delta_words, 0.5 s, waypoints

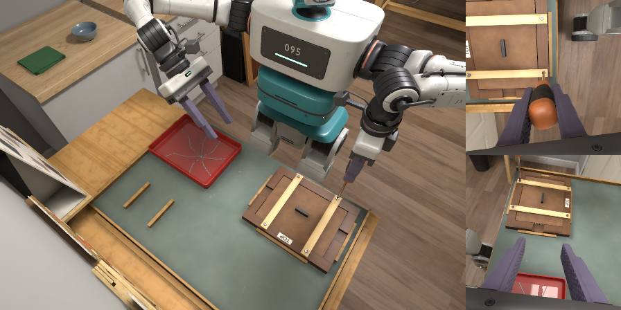R -47 570 507, 54 74 -40, -59 0 -80, 54. L 277 617 397, 1 100 0, 50 0 87, 29. Base. Camera 798, -2 81 59, 100 2 0

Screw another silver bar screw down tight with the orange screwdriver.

R down 1 tipaway 0 L down 3 cw 67 close 29 B500500500
